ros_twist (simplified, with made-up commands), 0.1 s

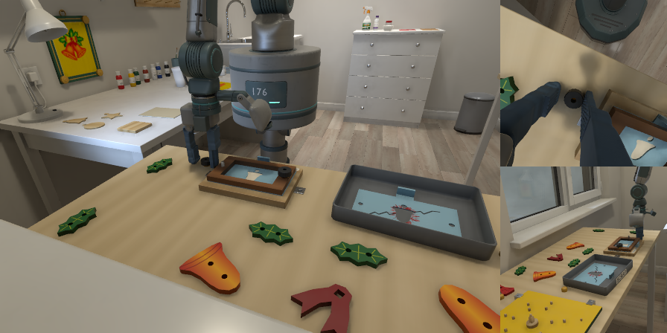R 518 -68 13, -1 -1 -100, 2 100 -1, 39. Base. Camera 1124 206 340, -85 -24 -47, -25 97 -3

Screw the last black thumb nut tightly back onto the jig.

twist: {linear: {x: 0.002, y: 0.003, z: -0.005}, angular: {x: 0.00, y: 0.00, z: 0.00}}
gripper: {position: 0.025}
cmd_vel: {linear: {x: 0.000, y: 0.000}, angular: {z: 0.00}}
